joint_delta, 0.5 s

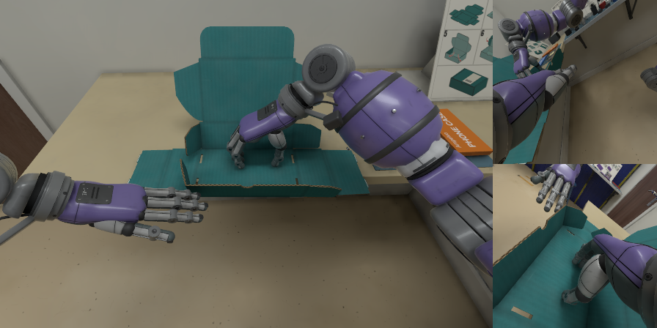R joints 93 24 -47 85 81 -84 -44, 555 -24 777, 1 1 -100, 0 100 1, 56, tips 15 10 124, 21 81 125, 4 81 125, -12 82 122. L joints 42 57 -9 128 91 -70 -39, 394 168 763, 4 -17 -98, -24 96 -17, 30, tips 55 -104 74, 27 -144 96, 4 -154 102, -18 -145 97. Torso joints 262. Base. Head 0 47. Camera 206 0 1144, 68 0 -73, 0 -100 0

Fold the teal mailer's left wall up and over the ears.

R491500495494494506492499t500502500i500500501m500500501r500500500 L325550671448596516371499t500500500i500500500m500500499r500500500 B500500500
